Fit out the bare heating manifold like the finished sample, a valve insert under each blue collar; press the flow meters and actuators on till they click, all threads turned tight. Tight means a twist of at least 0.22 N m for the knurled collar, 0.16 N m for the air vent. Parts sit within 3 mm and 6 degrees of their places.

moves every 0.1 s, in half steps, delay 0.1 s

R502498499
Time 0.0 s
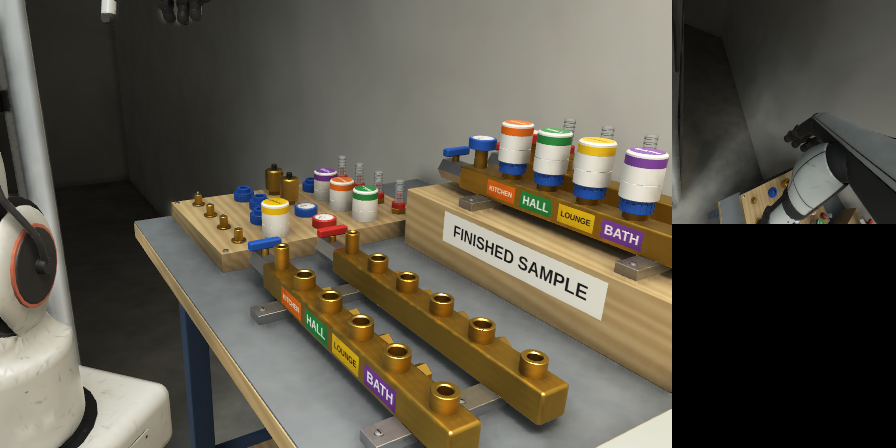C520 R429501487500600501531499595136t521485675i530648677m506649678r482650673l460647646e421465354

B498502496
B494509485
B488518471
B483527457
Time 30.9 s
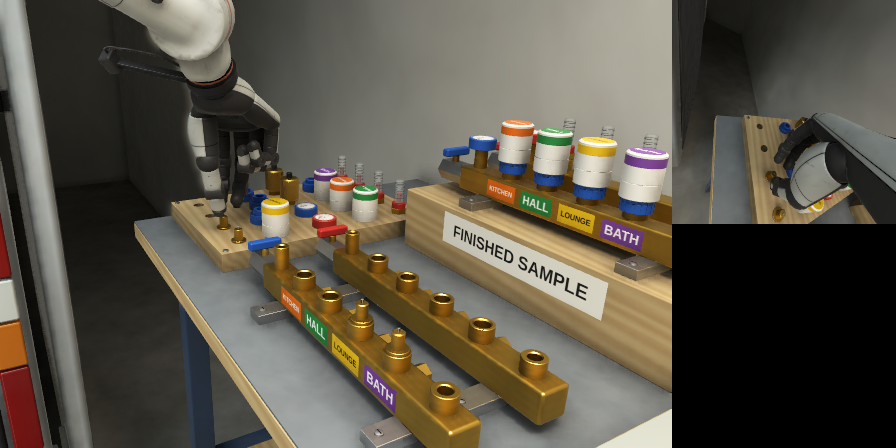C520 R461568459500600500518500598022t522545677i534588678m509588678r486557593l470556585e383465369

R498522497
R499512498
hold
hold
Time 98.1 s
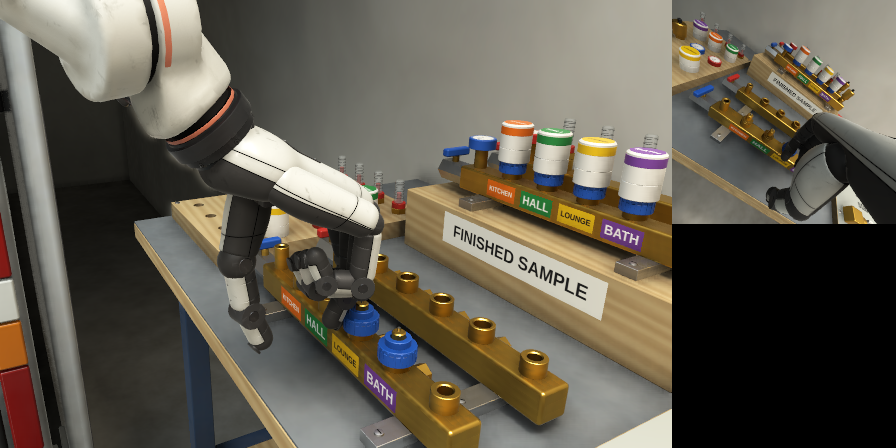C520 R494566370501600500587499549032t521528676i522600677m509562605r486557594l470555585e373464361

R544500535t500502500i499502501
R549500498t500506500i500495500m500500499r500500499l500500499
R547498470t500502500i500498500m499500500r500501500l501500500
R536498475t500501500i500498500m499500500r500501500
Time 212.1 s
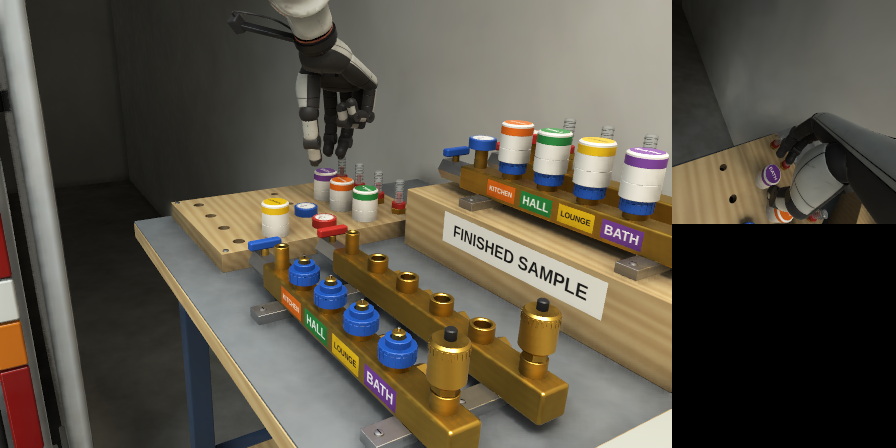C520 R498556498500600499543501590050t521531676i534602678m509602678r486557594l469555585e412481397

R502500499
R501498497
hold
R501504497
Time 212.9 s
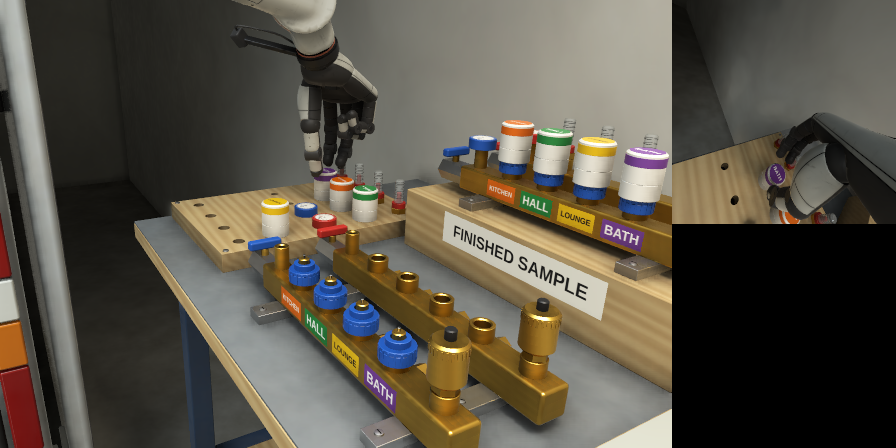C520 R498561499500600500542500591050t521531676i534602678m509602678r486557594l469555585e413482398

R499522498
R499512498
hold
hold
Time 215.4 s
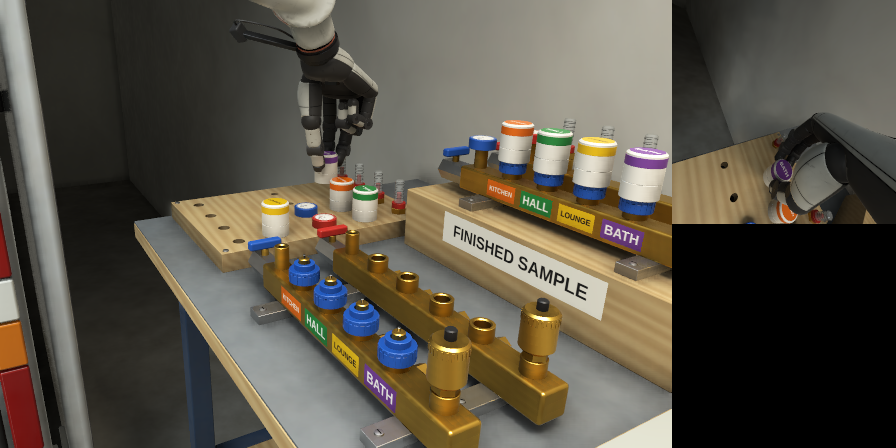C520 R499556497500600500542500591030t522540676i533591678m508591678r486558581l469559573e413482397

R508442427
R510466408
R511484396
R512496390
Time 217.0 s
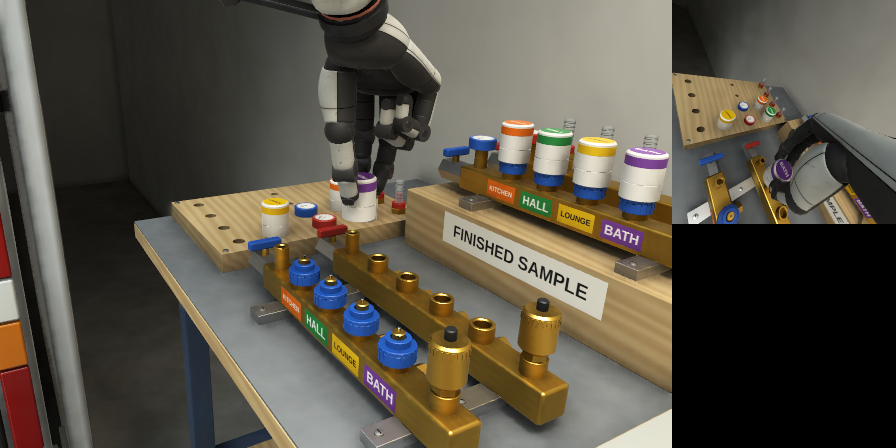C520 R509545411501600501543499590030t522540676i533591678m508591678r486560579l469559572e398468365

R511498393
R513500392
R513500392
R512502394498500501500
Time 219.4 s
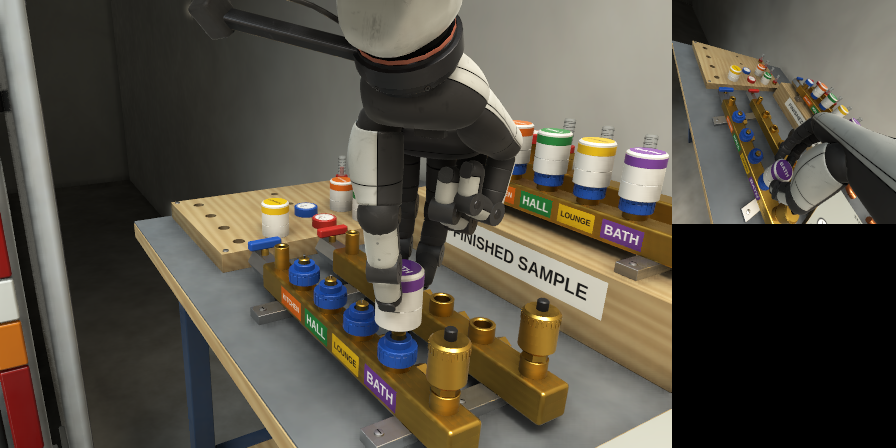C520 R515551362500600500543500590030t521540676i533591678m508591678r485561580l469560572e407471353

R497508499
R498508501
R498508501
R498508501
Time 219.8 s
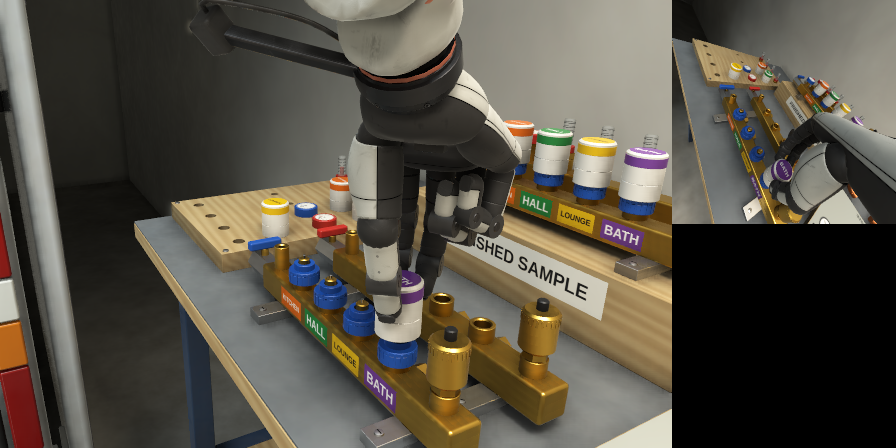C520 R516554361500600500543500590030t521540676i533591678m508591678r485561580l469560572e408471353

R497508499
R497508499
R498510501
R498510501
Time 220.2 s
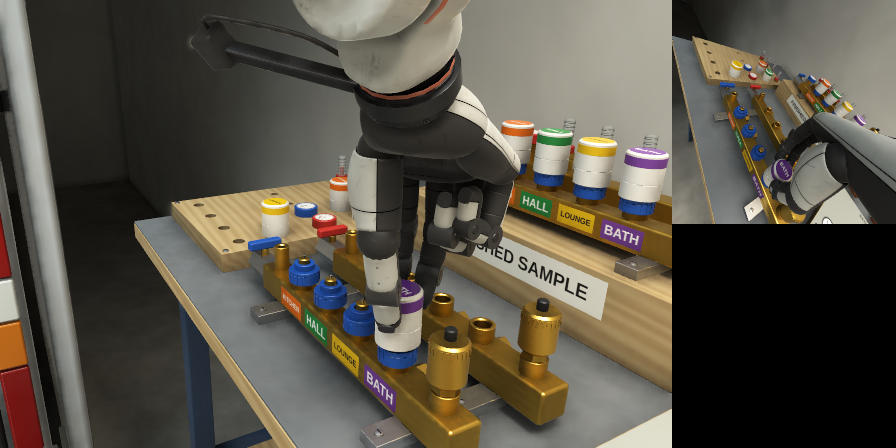C520 R516556361500600500543500590030t521540676i533591678m508591678r485561580l469560572e408472353

R496512501
R497516499500500500500
R497520499
R497524499
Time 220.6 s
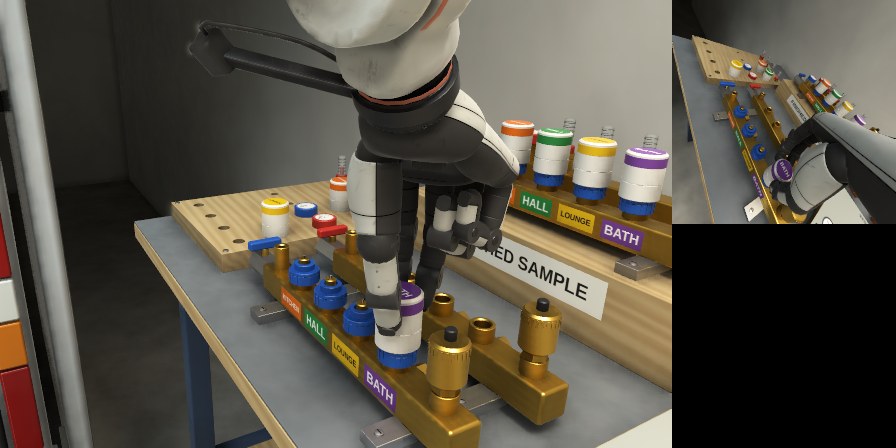C520 R516556361501600500543500590030t521540676i533591678m508591678r485561580l469560572e408471353

R498528501
R498532501
R496536501
R496540501
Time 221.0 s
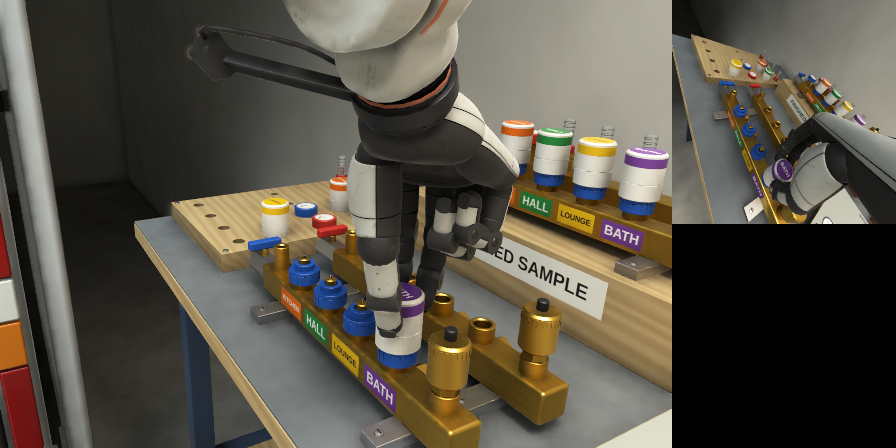C520 R516557362501600500544499590030t521540676i533591678m508591677r485561580l469560572e408471353

R497544499
R501500502500500500500
R498498501
hold
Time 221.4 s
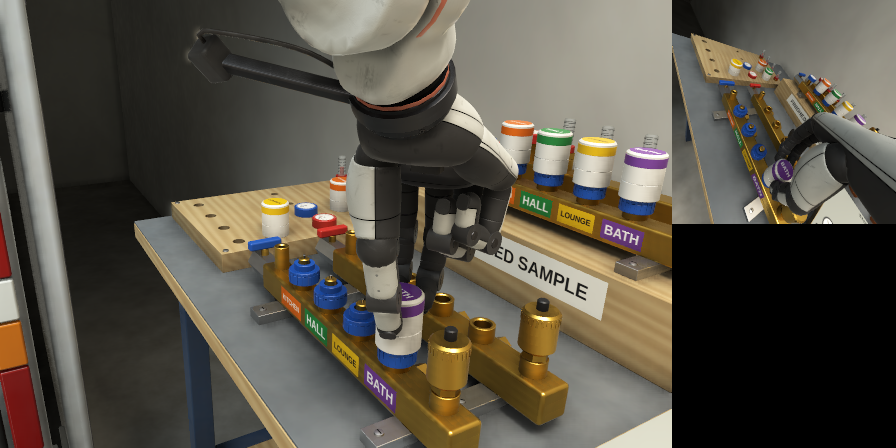C520 R516557362501600500544500590030t520539676i533591678m508591677r485561580l469560572e408471353

hold
hold
hold
R497502499499500503500t503526493i499488497m500488496
Rt501509498i500496499m500496499
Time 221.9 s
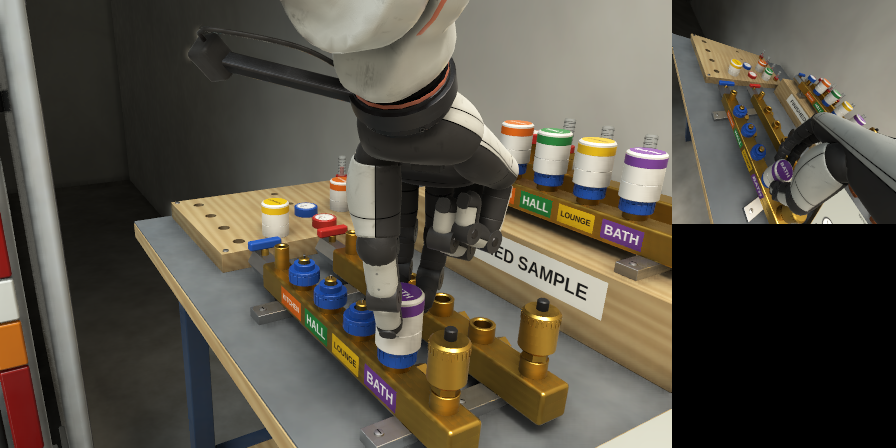C520 R516557362501600500544499590030t520539676i533591678m508591677r485561580l469560572e408471353

Rt500499500i499500500m500501500
R496502501t500499500i499501500
Rt500499500i500502500m500501500
Rt500498500i500502500m500502500
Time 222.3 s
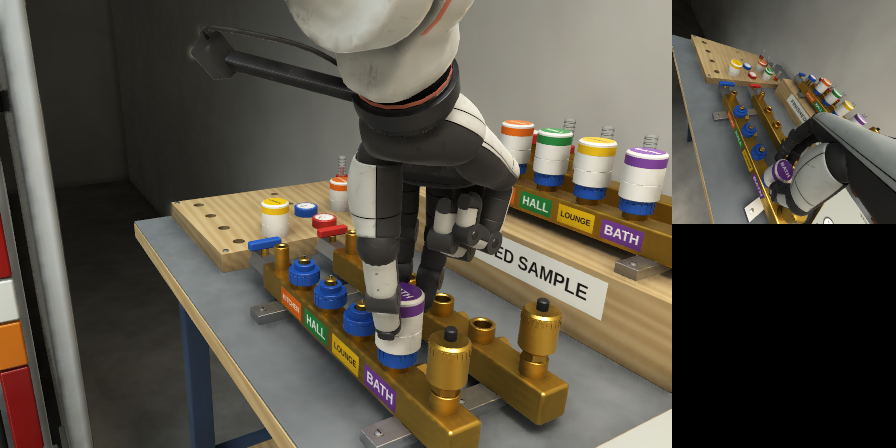C520 R516557362500600500544500590035t520537676i533593678m508593678r485561580l469560572e408471353

Rt500495500i500506500m500506500r500499502l500499502
Rt501494500i500508500m500509500r500500505l501497506
Rt501497500r500497508l501498504
Rm501503500r500499504l501498507
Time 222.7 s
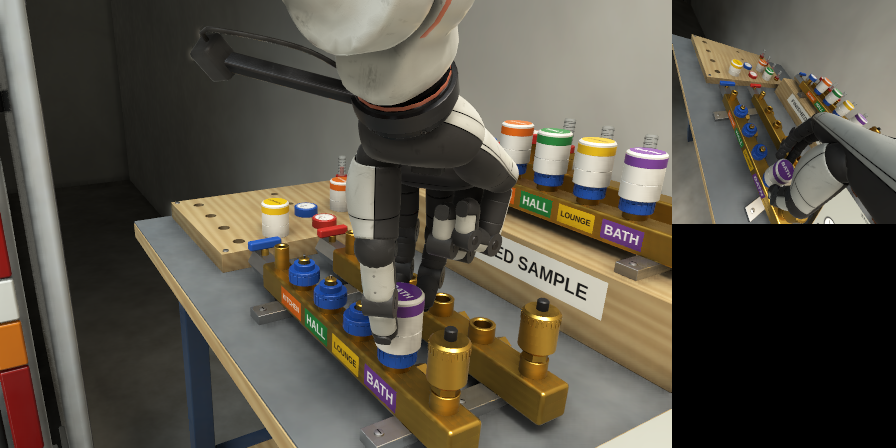C520 R516557362500600500544500590047t521532676i533600678m508600678r485561584l469558576e408471353

R498494501r501496506l500500504
R498480501r501497505l500501504
R498466501t500499500i500501500l501500502
R494456509r500500503
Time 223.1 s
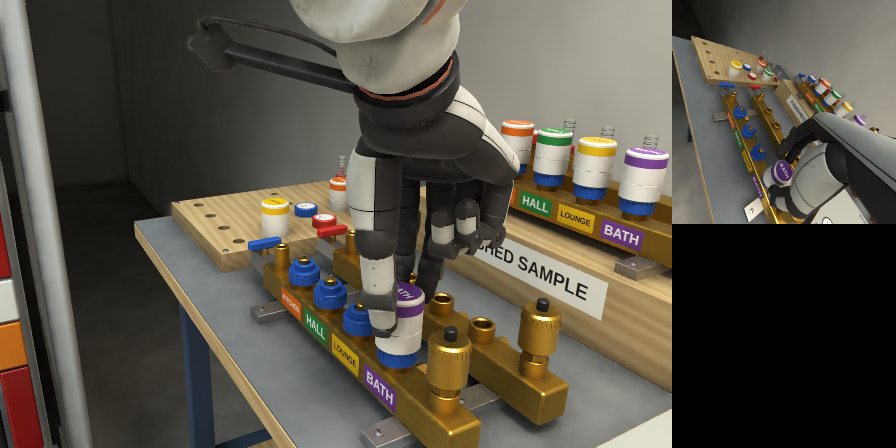C520 R516553362500600500544500590049t521532676i533601678m509602678r486556591l469557582e407471353

R488456525500504500500r499501502l501499501
R479460554500508500500l500499501
R470470576500512500500l500499501
R465480590500514500500l500499501
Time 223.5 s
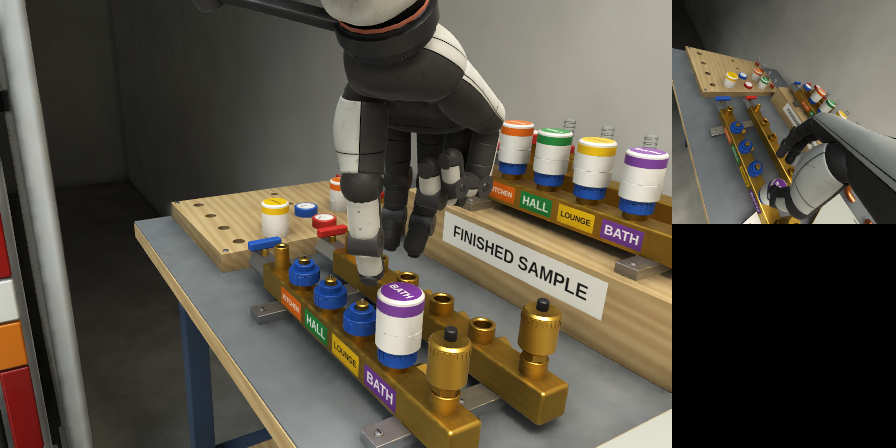C520 R513546370500600500547500588050t521531676i533602678m509602678r486557593l469556583e402469356

R461484599500514500500
R460490600500514500500l501500501
R461494599502514499500
R461496599502514499500
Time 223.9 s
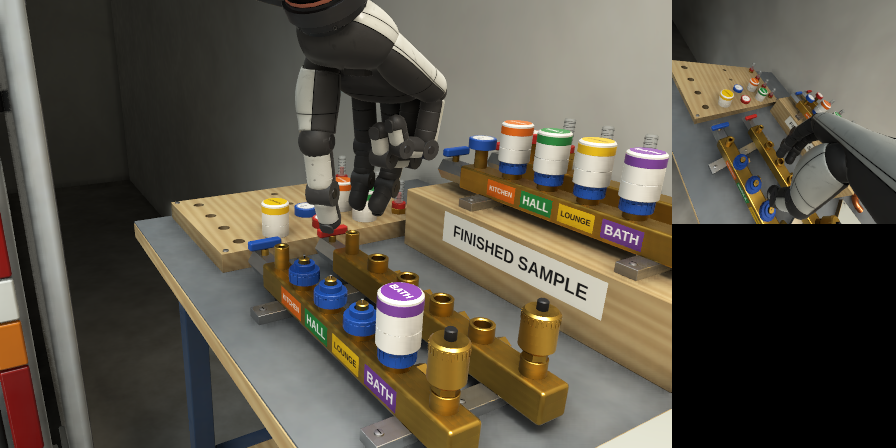C520 R505543391500600499557501582050t521531676i533602678m509602678r486557594l470555584e390466361

R461496599502514499500
R461498599501514497500
R462500596501516497500
R461502599502516499500
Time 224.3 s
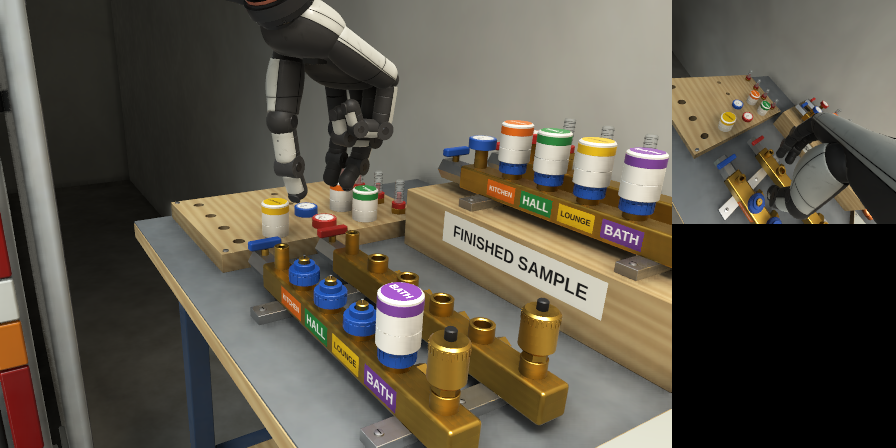C520 R496543412500600499566500575050t521531676i533602678m509602678r486557594l470556584e380464363

R461504599502514499500
R461508599502514499500
R463512598502514499500
R465522594503514501500
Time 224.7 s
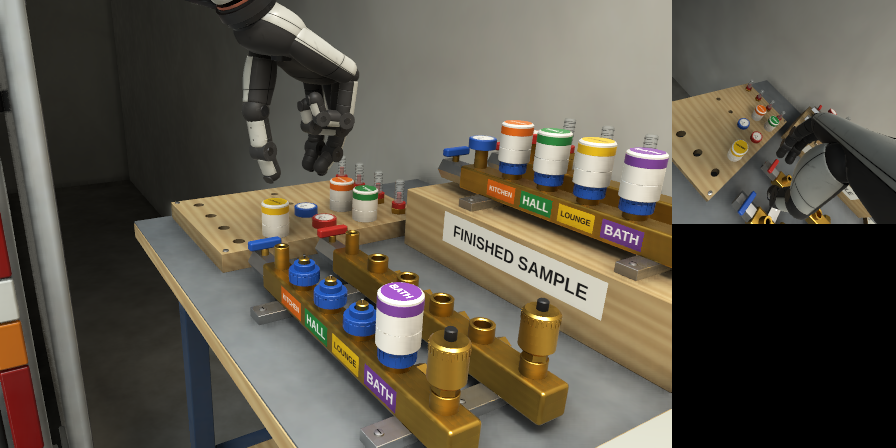C520 R488545434501600499574500567050t521531676i533602678m509602678r486557594l470556584e376464363

R466530589503514501500
R471540571502514499500
R479546551502510499500
R488546528501508502500
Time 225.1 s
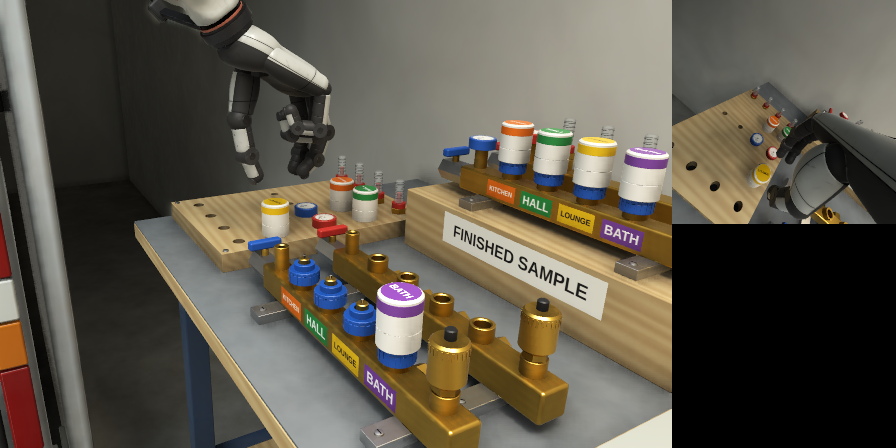C520 R481552451501600499580500560050t521531676i533602678m509602678r486557594l470556584e378464365

R495534511
R498518501502502499500
hold
hold
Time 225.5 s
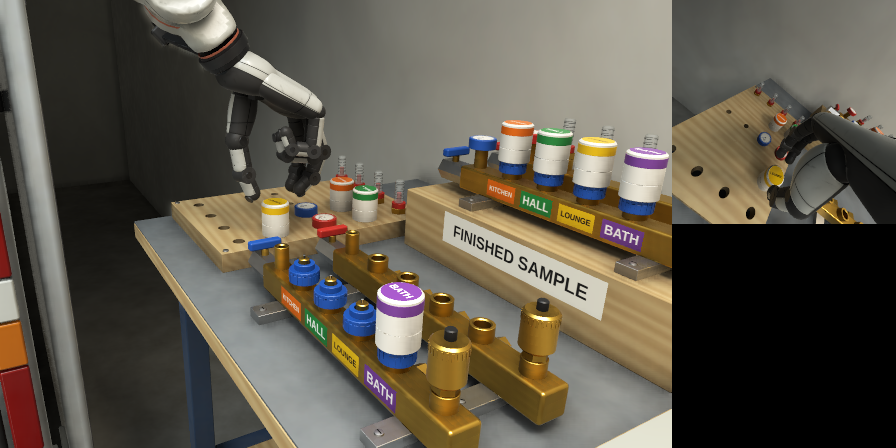C520 R480559454500600500582500557050t521531676i533602678m509602678r486557594l470556584e380464368

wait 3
R501498497
hold
R501498497
hold
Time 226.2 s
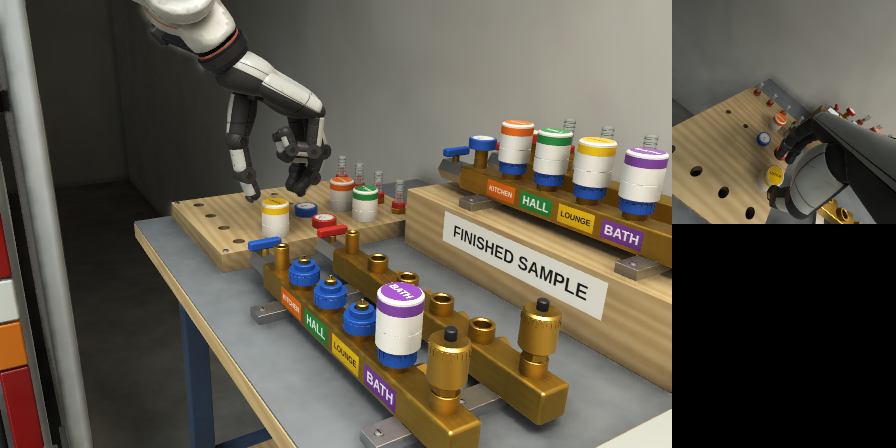C520 R481558454501600500582500557050t521531676i533602678m509602678r486557594l470556584e380464368

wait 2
R498512497
R498524497
R498530497
R499526498
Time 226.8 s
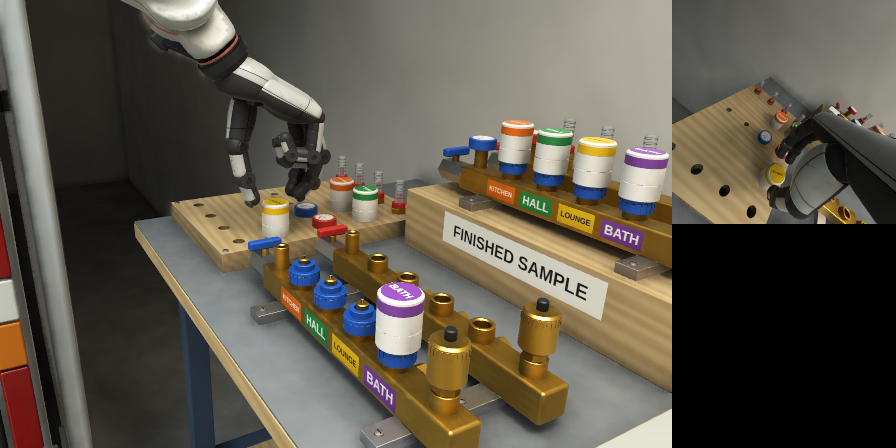C520 R481562454501600500582500557050t521531676i533602678m509602678r486557594l470556584e381465368

R499522498
R499516498
R499508498
hold
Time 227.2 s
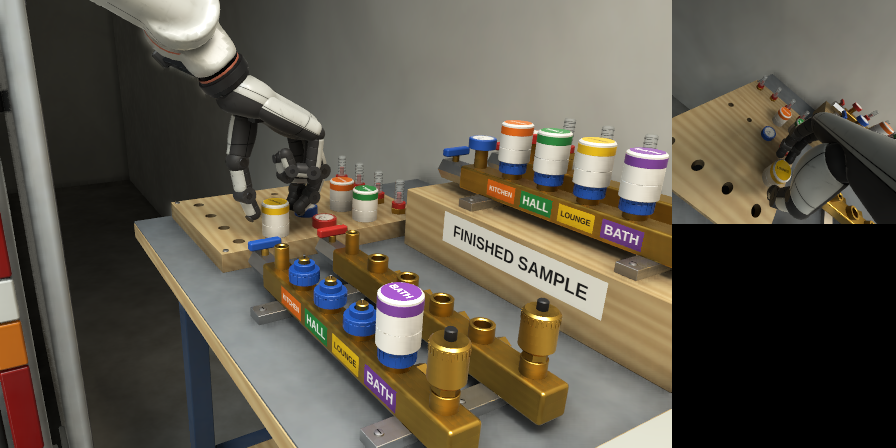C520 R480566454500600500582500557050t521531676i533602678m509602678r486557594l470556584e382465369

hold
Rt500502500i500497500m500498500
Rt500504500i500494500m500496500
Rm500496500
Rt500504500i500494499m500496500
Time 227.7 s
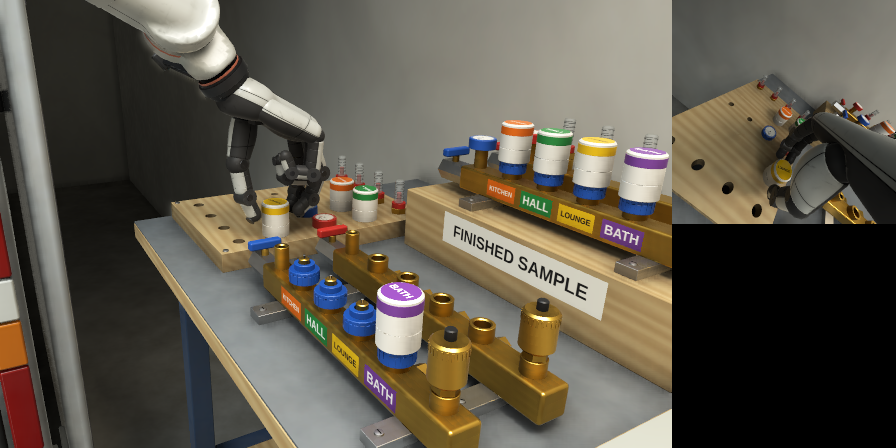C520 R480566454500600500582500557045t521533676i533599678m509600678r486557594l470556584e382465369

Ri500494500m500496501
Rt500503500m500496500
Rt500503500i500496500m500495500
Rt500499500i500501500m500494500
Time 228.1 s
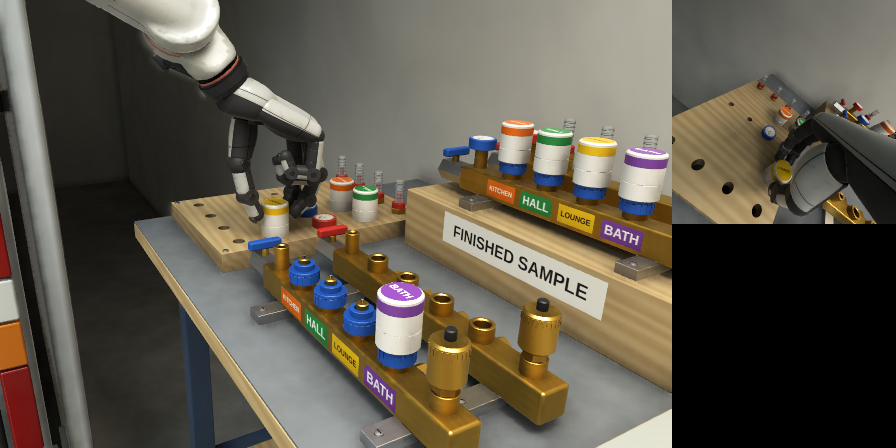C520 R480566454501600500582500557035t521536676i534592678m509594678r486557594l470556584e382465369

hold
Rt501507499i500496499m500498499
Rt502521495i499489497m499494496r500501496l500500497
Rt502523494i499489497m499493496r500500496l501500496
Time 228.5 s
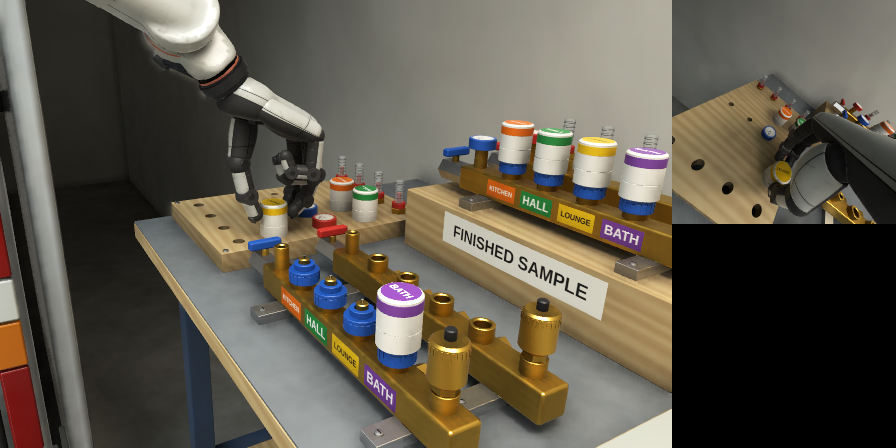C520 R480566454501600500582500557034t521535677i534592678m509590678r486557594l470556584e382465369

Rt502523494i498489497m499491496r500500496l501501496
Rt502523494i498488497m500489496r500500496l501501496
Rt502524494i498487497r500501496
Rt502525493i498487496r500501496l500501497
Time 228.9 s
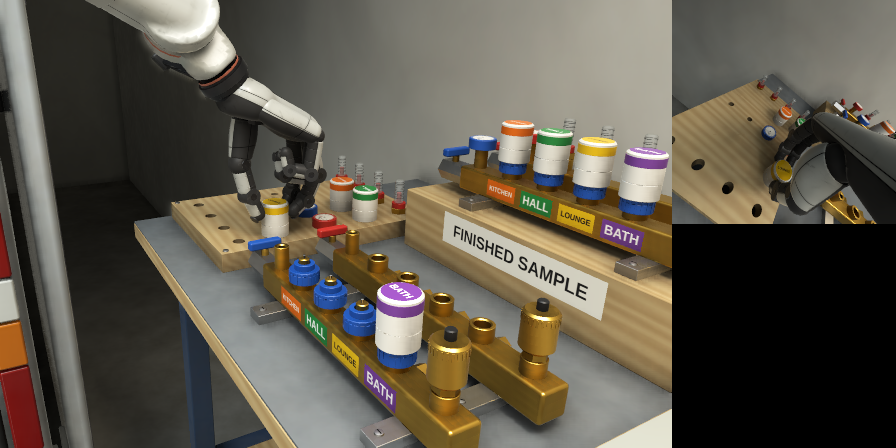C520 R480566454501600500582500557031t521539676i534591678m509591677r486557588l470557579e382465369

Rr500501496l500501497
R499496498t503526492i498486495m499488495r500501496l500501497
R501478497t503527492r500501496l500501497
R502456492500502500500t503528492l500501497
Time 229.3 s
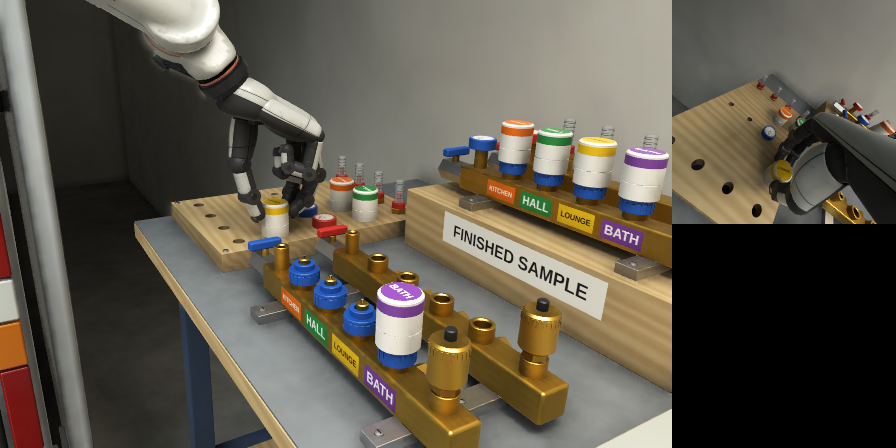C520 R480566454500600500582500557030t521539676i534590678m509591677r486558583l469558575e382465369

R507440475500504500500t503530491i498485496m500487495r499502498l500501498
R514434457500506500500t503531490i497484495m500486494
R522440434500508500500t503533489i497483494m499485494r499502499
R528454418501510502500
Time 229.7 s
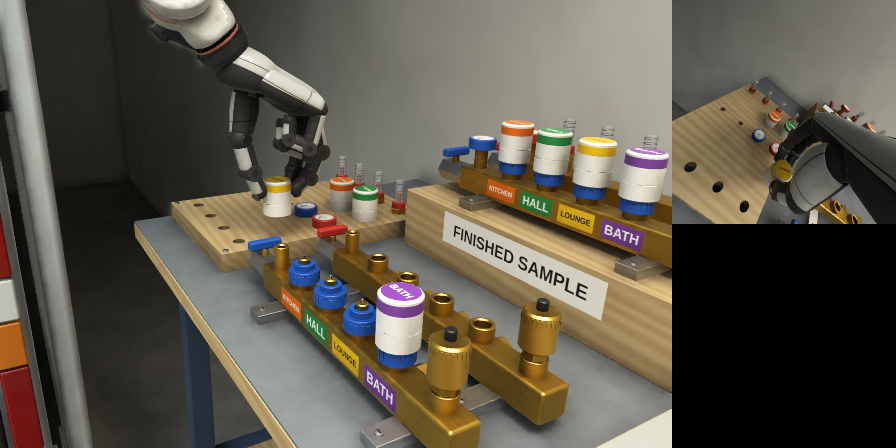C520 R483553447501600500584499554030t521539676i534591678m509591677r485560580l469559572e376464364

R533468407501510502500
R534476401498510501500
R533486400497510499500
R534492401497510499500
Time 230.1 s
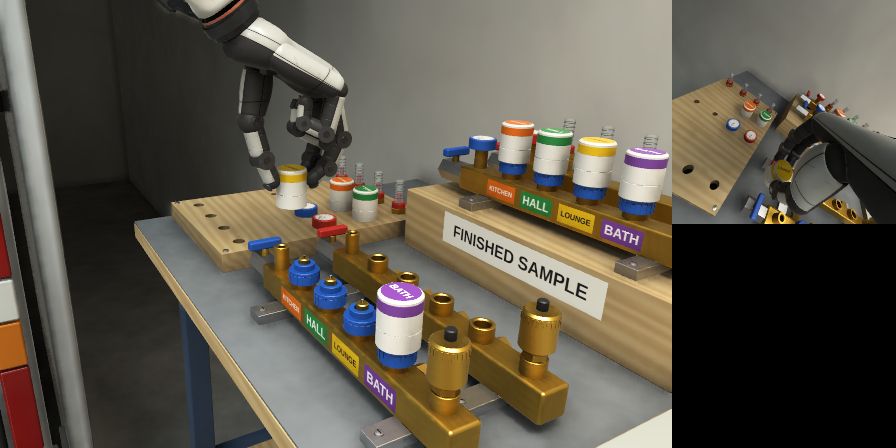C520 R489547430500600501587500549030t521539676i534590678m508591677r485561580l469559572e373464362

R535498399498510501500
R533498400498510501500
R533500400499510498500
R535500399499510498500
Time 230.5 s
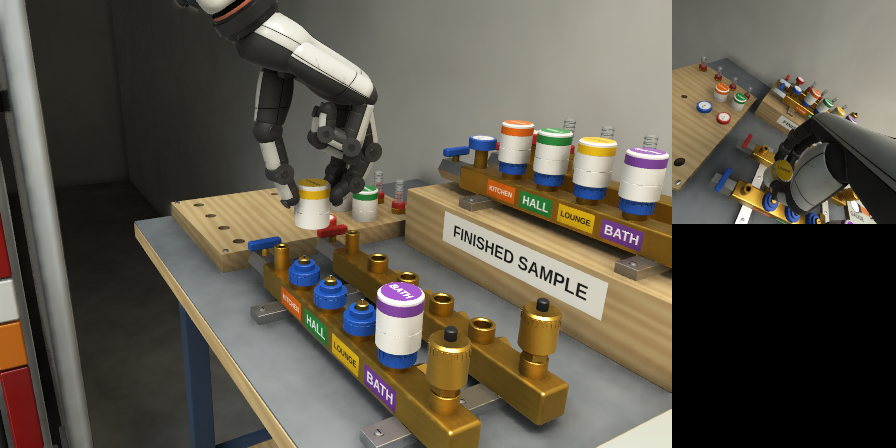C520 R497546406500600501591500541030t521539676i534591678m508591677r485561580l469559572e371464361

R534504401497510499500
R533504407497510499500
R528508418497510499500
R523508428497508499500
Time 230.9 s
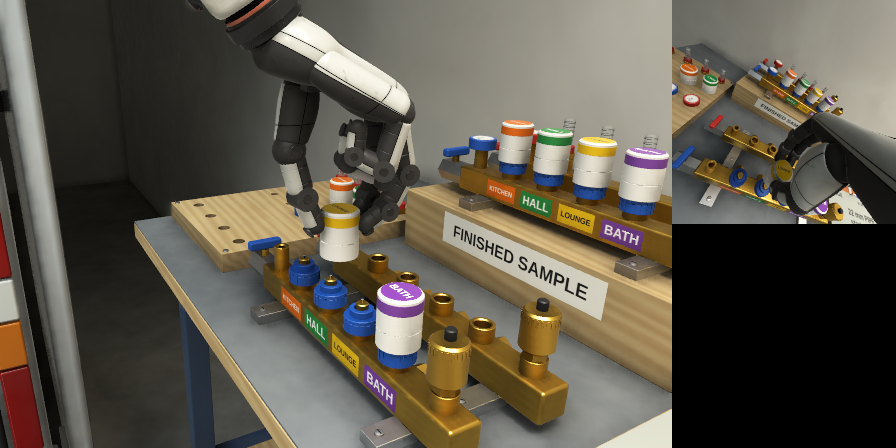C520 R504547387500600501594500535030t521539676i534591678m508591677r485561580l469559572e374464362

R517512450
R512512468497502499500
R504508485
hold
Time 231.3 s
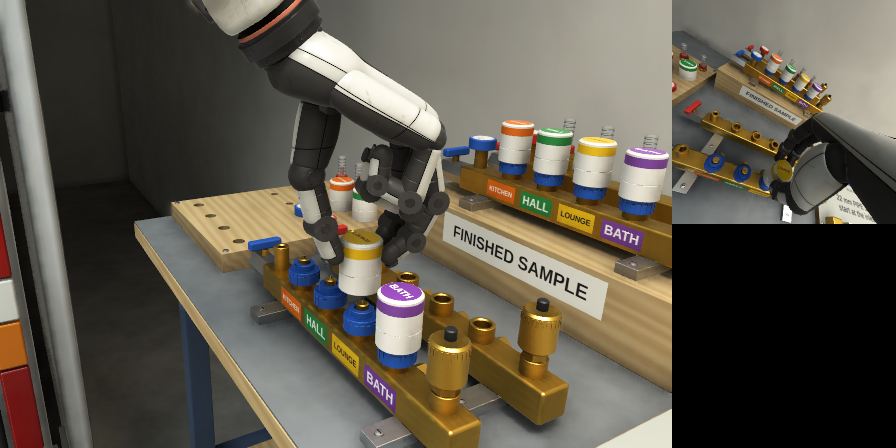C520 R509550375500600500595500532030t521539676i534591678m508591677r485561580l469559572e378464361

hold
hold
hold
hold
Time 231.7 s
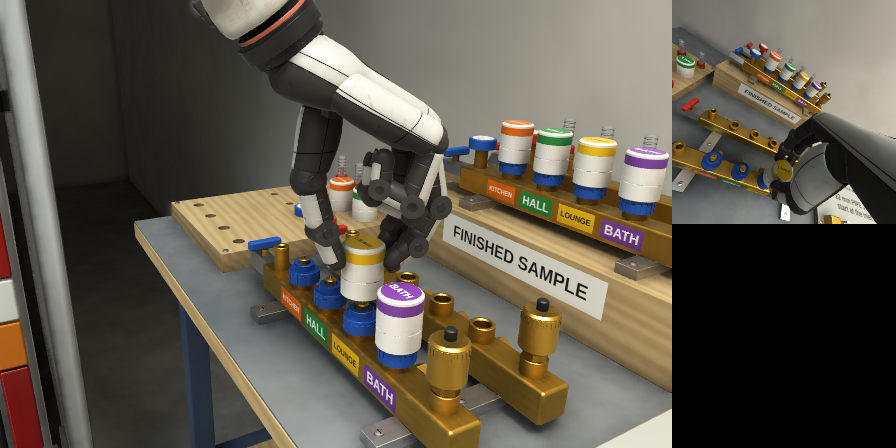C520 R508550375500600500595500532030t521539676i534591678m508591677r485561580l469559572e378464361

R498498504
hold
hold
hold
R500502500
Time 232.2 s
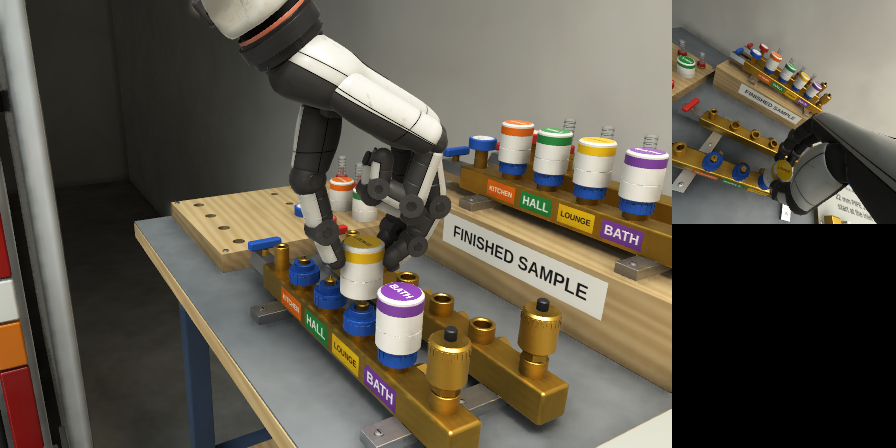C520 R508550375500600500595500532030t521539676i534591678m508591677r485561580l469559572e378464361

R500506500
R500510500
R499510498
R499510498
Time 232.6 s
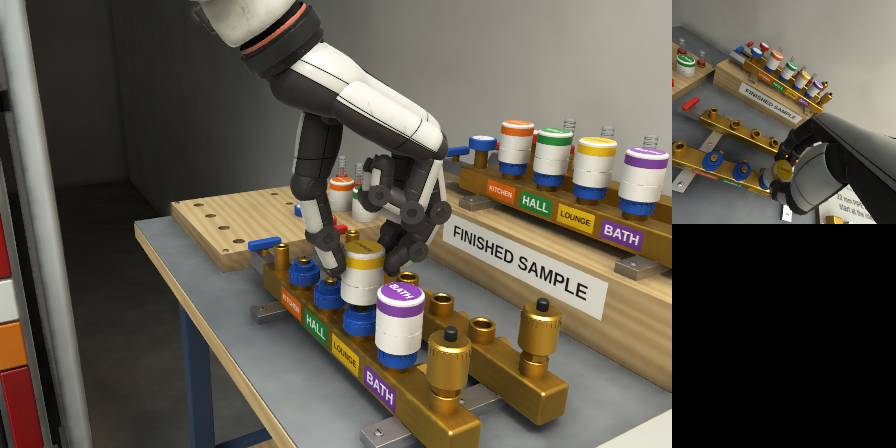C520 R509552375500600500595500532030t521539676i534591678m508591677r485561580l469559572e378464361

R499510498
R498510501
R498508501
R500508500
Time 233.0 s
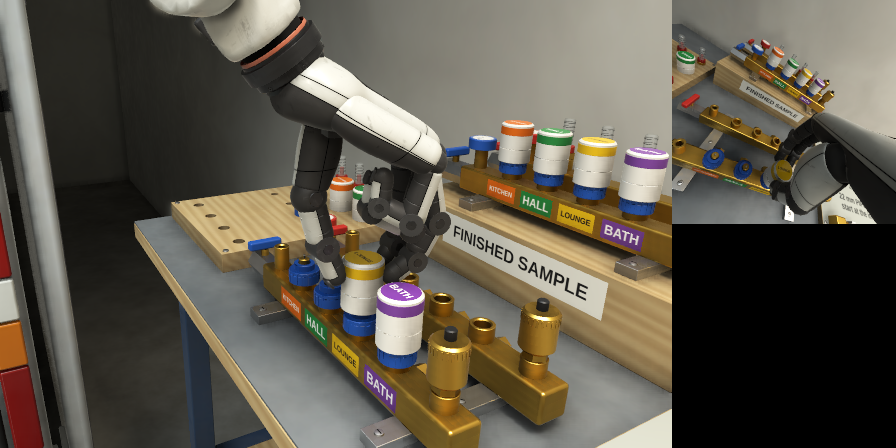C520 R509554375500600500595500532030t521539676i534591678m508591677r485561580l469559572e379464361

R499508498
R498510501
R498510501
R498514501
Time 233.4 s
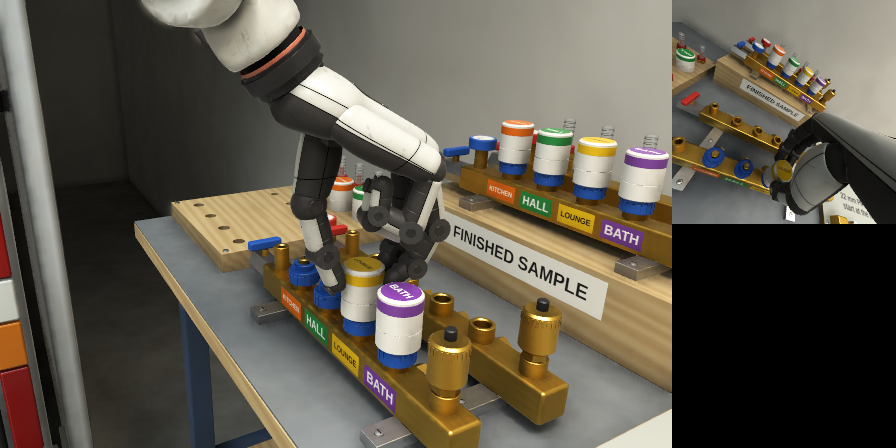C520 R509556375500600500595500532030t520539676i533590677m508591677r485561580l469559572e379464361

R498518501
R498522501
R498526501
R498532501
R498536501501500502500
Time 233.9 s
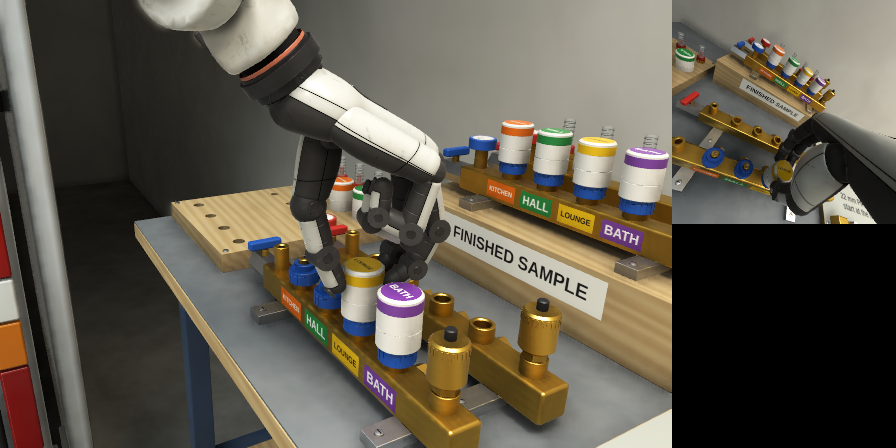C520 R509556375501600500595499531030t520539676i533590677m508590677r485561580l469559572e380464361

R498540501
R498542501
R497546502
R503500501500500500500
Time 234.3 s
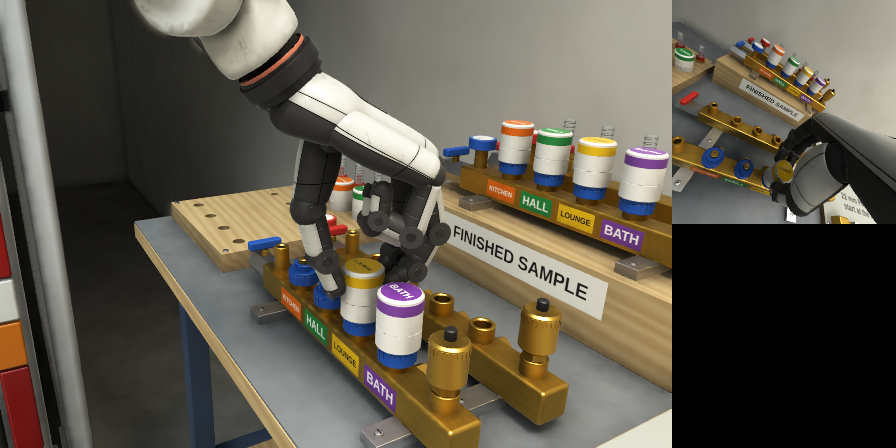C520 R509557375502600500595499531030t520538676i533588677m508589676r485561580l469559572e380464361

hold
hold
hold
hold
hold
